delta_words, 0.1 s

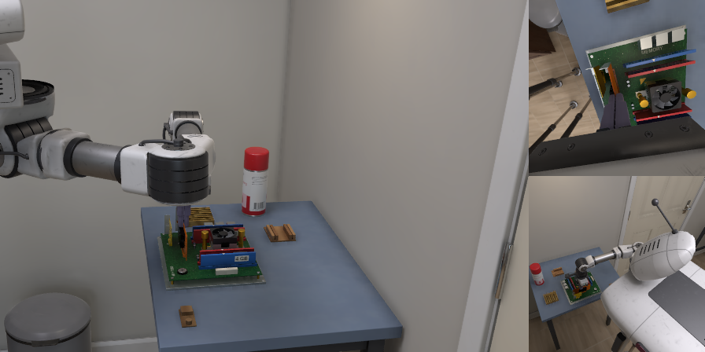R -144 634 1328, -1 100 4, 97 0 23, 0. Base. Camera 725, 2 36 93, 100 -6 0

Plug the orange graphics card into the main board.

R down 1 tipnear 1 close 1
